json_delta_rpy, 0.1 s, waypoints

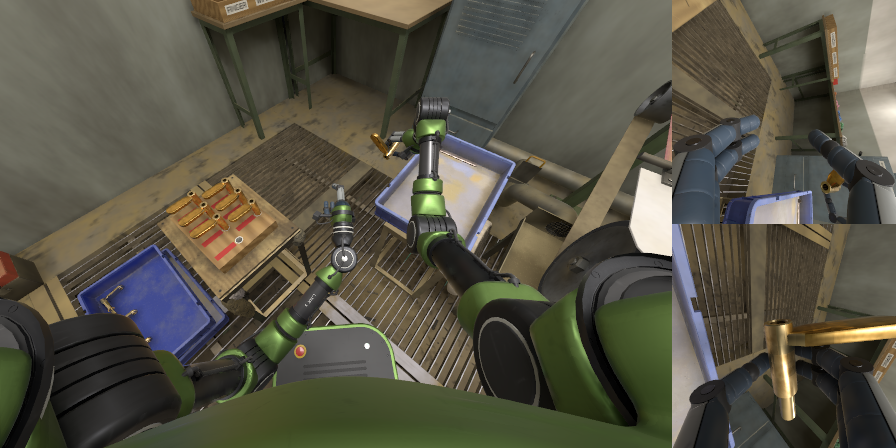R 775 -266 712, 57 41 -71, 37 65 66, 21, tips 0 -21 146, 12 17 146, -12 17 146. L 578 -26 693, 93 17 -32, 36 -29 89, 51, tips 0 35 146, 12 -34 146, -12 -34 147. Base. Head -4 58. Camera 103 -6 1283, 53 -4 -85, -7 -100 0

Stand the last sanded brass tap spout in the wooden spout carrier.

{"right": {"position": {"x": 7.1, "y": 65.8, "z": 0.3}, "rotation": {"roll": -2.4, "pitch": 3.5, "yaw": 12.4}, "grip": 0.05, "thumb": {"thumb_x": 0.0, "thumb_y": 19.5, "thumb_z": -7.7}, "index": {"index_x": 0.0, "index_y": -15.4, "index_z": -6.6}, "middle": {"middle_x": 0.0, "middle_y": -12.6, "middle_z": -4.4}}, "left": {"position": {"x": 12.7, "y": 10.4, "z": 4.2}, "rotation": {"roll": 5.6, "pitch": -5.0, "yaw": 2.3}, "thumb": {"thumb_x": 0.0, "thumb_y": 0.0, "thumb_z": -0.1}, "index": {"index_x": 0.0, "index_y": -0.3, "index_z": 0.0}, "middle": {"middle_x": 0.0, "middle_y": -0.2, "middle_z": 0.0}}, "base": {"forward": 0.4, "left": -0.3, "turn_left": 0.0}, "head": {"pan": -0.9, "tilt": -0.3}}
